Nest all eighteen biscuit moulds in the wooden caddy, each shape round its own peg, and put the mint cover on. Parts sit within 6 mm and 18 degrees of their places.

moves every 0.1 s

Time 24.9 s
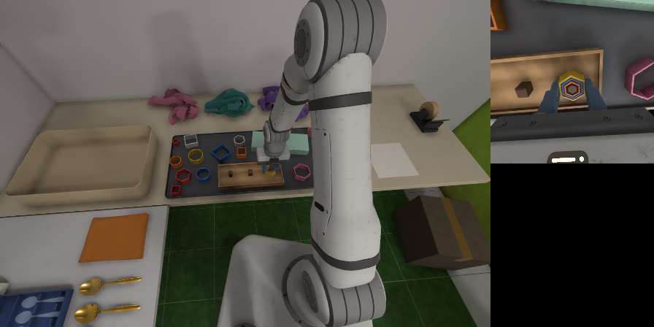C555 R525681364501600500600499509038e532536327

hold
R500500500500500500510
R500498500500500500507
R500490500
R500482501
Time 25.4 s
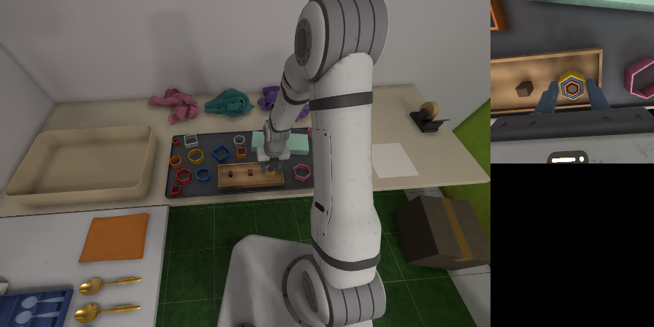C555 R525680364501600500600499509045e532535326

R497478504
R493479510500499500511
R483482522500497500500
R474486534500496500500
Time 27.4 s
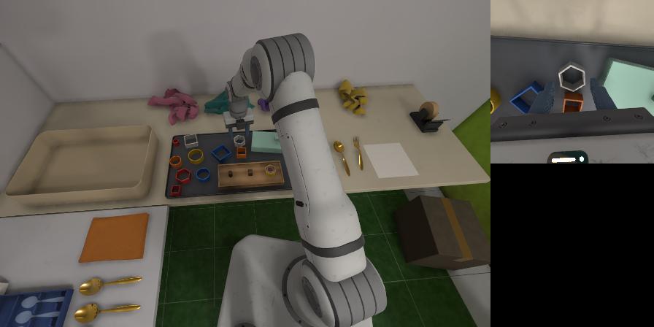C555 R494677404500600500597500524056e517554339

R500516501
R500519501
R500516500
R500511499
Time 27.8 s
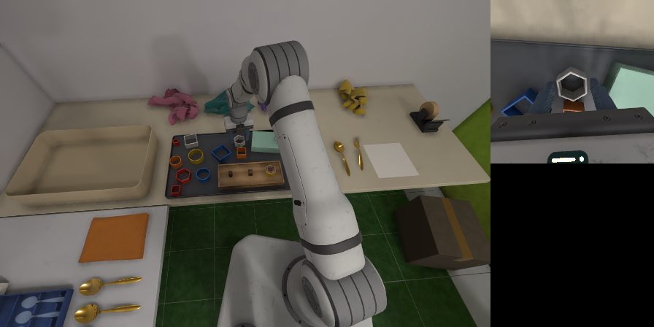C555 R494684404500600500597500524056e516559342

R500506500
R500502500
hold
R500499499500500500479
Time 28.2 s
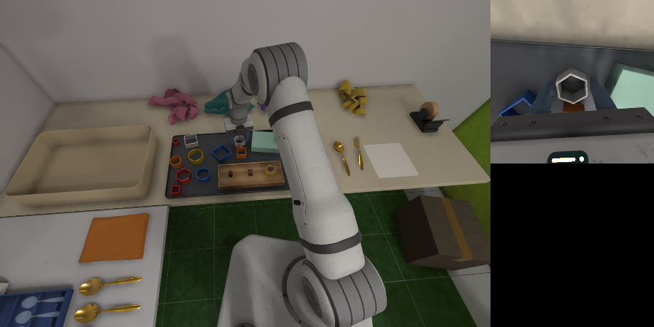C555 R494685404500600500597500524056e516560342

hold
R500500500
hold
R500499500
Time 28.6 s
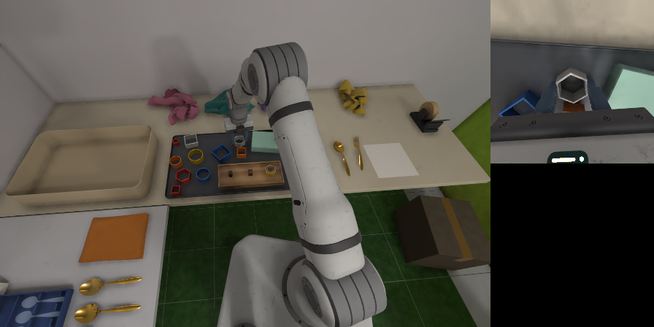C555 R494685404500600500597500524045e516560342

R501492499
R502484497
R508476489500501500500
R515474480500502500500
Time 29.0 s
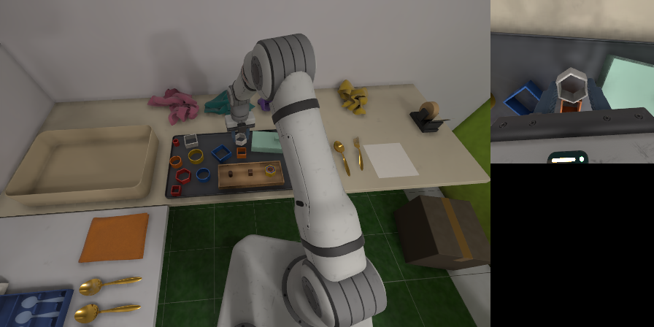C555 R496678401500600500597500523045e517554339

R523476470500503500500
R528481463500504500500
R530487460500504500500
R531491460499504500500
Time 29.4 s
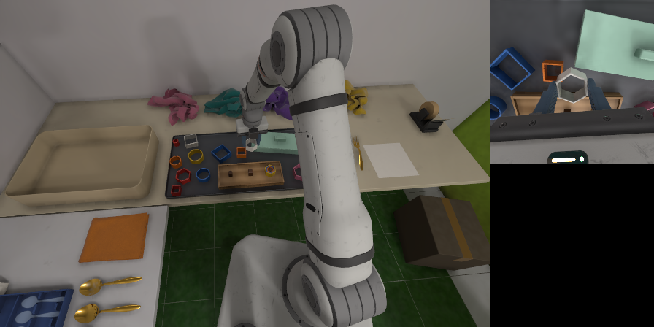C555 R508671386500600501598500518045e524541330

R531495459499505500500
R531498460499505499500
R529500461500504499500
R526502466500504500500
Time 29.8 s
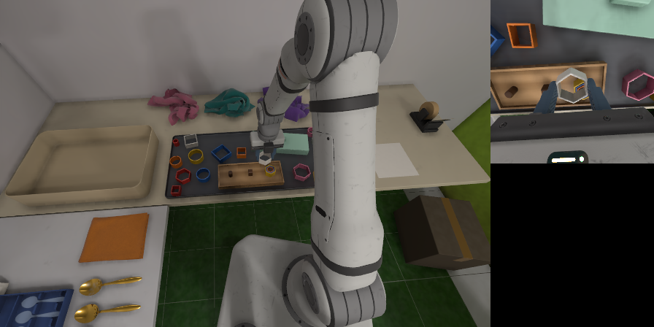C555 R519670372500600500599500512045e531532322

R519505475
R512506484
R506504493499501499500
R502501497
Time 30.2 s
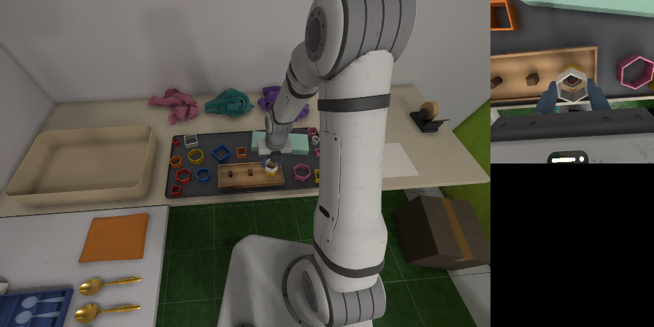C555 R525672364500600500600500509045e534530320

R500500500
hold
hold
R500502500
R500504500
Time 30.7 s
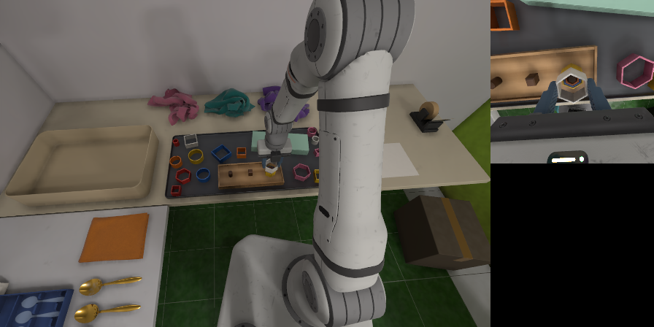C555 R525672364500600499600500509045e533531320

R500505500
R500505500
R500505500
R500505500
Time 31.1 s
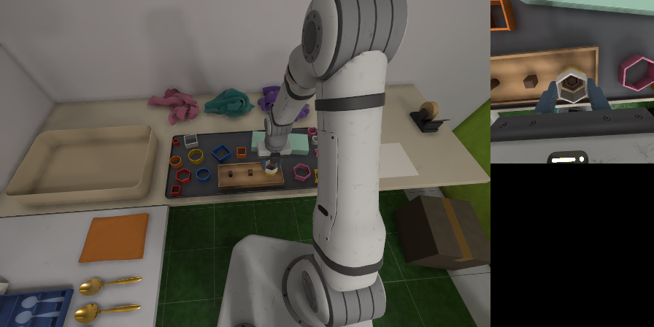C555 R525674364500600499600500509045e533532322

R500506500
R500506500
R500505500
R500505500
